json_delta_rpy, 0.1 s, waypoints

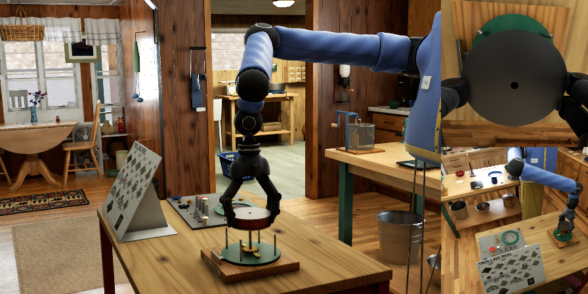R 757 115 981, -2 1 -100, -98 -22 1, 90, tips 0 -60 176, 15 53 178, -15 51 178. Base. Camera 1014 1394 1396, -13 -98 -17, -99 14 -3

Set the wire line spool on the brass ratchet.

{"arm": {"position": {"x": -0.6, "y": 0.1, "z": -0.4}, "rotation": {"roll": 0.0, "pitch": -0.3, "yaw": 0.0}, "grip": 0.49, "thumb": {"thumb_x": 0.0, "thumb_y": 19.5, "thumb_z": 0.2}, "index": {"index_x": 0.0, "index_y": -19.7, "index_z": -2.0}, "middle": {"middle_x": 0.0, "middle_y": -14.8, "middle_z": -1.9}}}
